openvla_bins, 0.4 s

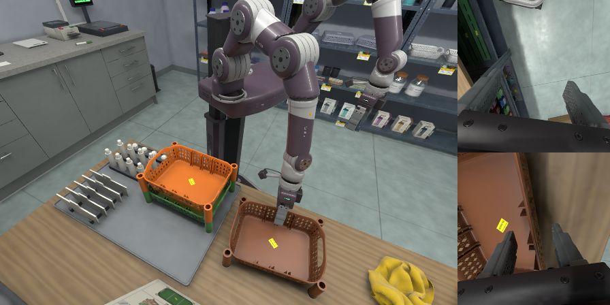R 174 213 697, -12 88 45, 27 -41 87, 53. L 499 -120 792, -5 73 68, 74 -43 51, 94. Base. Camera 680, 5 -73 -68

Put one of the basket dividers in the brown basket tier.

129 124 124 127 129 127 152 128 128 128 128 128 128 255 128 128 128
